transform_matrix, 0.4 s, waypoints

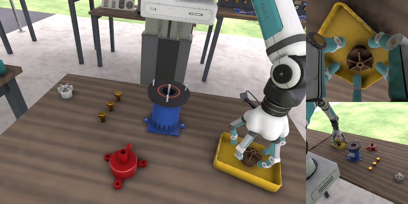R 639 346 53, 0 0 -100, 48 88 0, 76, tips 0 -45 146, 42 -14 146, 27 38 146, -27 38 146, -42 -14 146. Base. Camera 1047 107 475, -79 -11 -60, -19 98 7
matrix: -0.879 0.477 0.002 0.639 0.477 0.879 0.002 0.346 -0.001 0.002 -1.000 0.053; gripper: 0.076; thumb: 0.000 -0.045 0.146; index: 0.042 -0.014 0.146; middle: 0.027 0.038 0.146; ring: -0.027 0.038 0.146; little: -0.042 -0.014 0.146
base: 0.000 0.000 0.000

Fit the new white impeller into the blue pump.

matrix: -0.879 0.477 0.002 0.639 0.477 0.879 0.001 0.346 -0.001 0.002 -1.000 0.057; gripper: 0.072; thumb: 0.000 -0.044 0.146; index: 0.042 -0.013 0.146; middle: 0.025 0.035 0.146; ring: -0.026 0.035 0.146
